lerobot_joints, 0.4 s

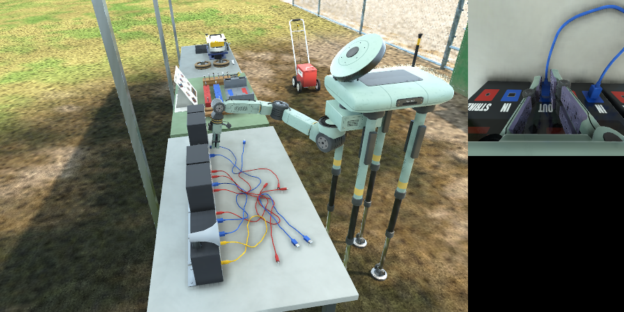R joints 63 98 -80 71 93 -93 8, 810 -279 883, 16 1 -99, -2 100 0, 15. Torso joints 571. Base. Camera 831 1346 1808, -7 -85 -53, -99 12 -7
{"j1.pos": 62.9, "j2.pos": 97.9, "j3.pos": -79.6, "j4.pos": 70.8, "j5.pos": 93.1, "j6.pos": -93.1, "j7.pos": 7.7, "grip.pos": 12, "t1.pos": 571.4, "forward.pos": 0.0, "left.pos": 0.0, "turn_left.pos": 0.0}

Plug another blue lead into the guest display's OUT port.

{"j1.pos": 61.8, "j2.pos": 97.5, "j3.pos": -79.4, "j4.pos": 69.2, "j5.pos": 91.9, "j6.pos": -91.2, "j7.pos": 7.1, "grip.pos": 0, "t1.pos": 571.4, "forward.pos": 0.1, "left.pos": 0.0, "turn_left.pos": 0.0}
